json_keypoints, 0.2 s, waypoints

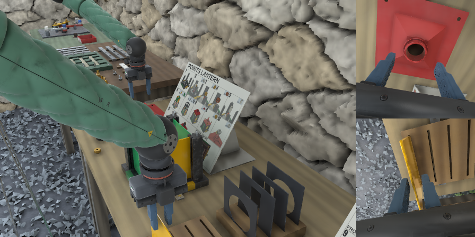R 459 -692 141, 0 0 -100, 100 -2 0, 22. L 726 122 113, 0 0 -100, 100 -1 0, 68. Camera 250 -1221 660, 40 81 -43, 89 -46 -4
{"right": {"points": [459.0, -692.0, 261.3, 437.9, -691.7, 141.3, 480.0, -692.4, 141.2]}, "left": {"points": [725.9, 121.4, 232.9, 770.0, 121.3, 113.1, 682.4, 122.1, 112.8]}}

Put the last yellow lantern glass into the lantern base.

{"right": {"points": [459.0, -692.7, 281.3, 448.8, -691.8, 161.3, 469.0, -692.3, 161.2]}, "left": {"points": [726.7, 121.0, 232.8, 770.1, 120.6, 112.7, 682.5, 121.6, 113.0]}}
